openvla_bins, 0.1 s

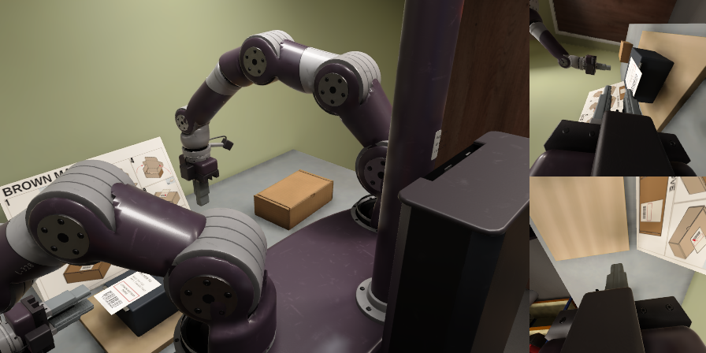R -162 60 1056, 3 88 47, -74 -30 60, 0. L -347 235 774, 64 -32 70, -2 90 43, 24. Base. Camera 682, -3 -89 -46

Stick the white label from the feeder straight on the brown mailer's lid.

128 128 128 128 128 128 4 129 128 129 128 130 127 66 128 128 128
